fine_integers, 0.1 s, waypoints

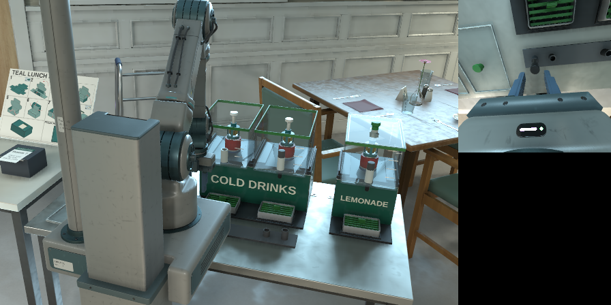R 445 72 849, 0 0 -100, 4 -100 0, 39. Base. Camera -857 -427 1620, 87 26 -42, 30 -95 3
44469,7182,84899,-31390,-688,-14,3884,0,0,0

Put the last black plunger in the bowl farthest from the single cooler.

44469,7182,83399,-31389,-692,-9,3883,1,0,-7
